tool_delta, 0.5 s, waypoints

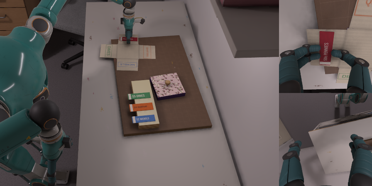R -204 841 465, 0 100 0, 10 0 100, 126, tips 0 -75 146, 12 74 147, -12 74 147. L -18 1087 1356, 1 100 0, 0 0 -100, 25, tips 0 22 130, 12 -20 131, -12 -20 130. Base. Camera 1106, 3 75 66, 100 -4 0

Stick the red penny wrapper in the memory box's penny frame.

R500500500 L500500499500500500508t500504500i500496500m500496500 B500500500
